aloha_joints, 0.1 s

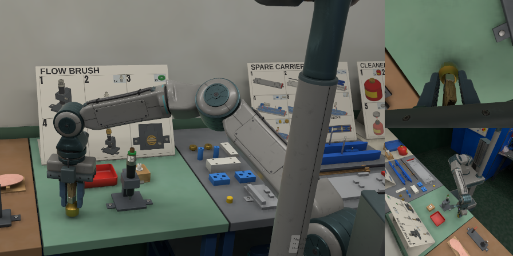R joints -30 61 53 68 -47 72 -91, 425 530 41, 0 0 -100, -14 -99 0, 28. Torso joints 490. Base. Camera -717 408 730, 91 -13 -38, -11 -99 8
[-0.524, 1.062, 0.922, 1.182, -0.822, 1.262, -1.596, 0.26, 0.490, 0.000, 0.000, 0.000]

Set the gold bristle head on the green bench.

[-0.523, 1.060, 0.921, 1.190, -0.822, 1.258, -1.592, 0.00, 0.490, 0.000, 0.000, 0.000]
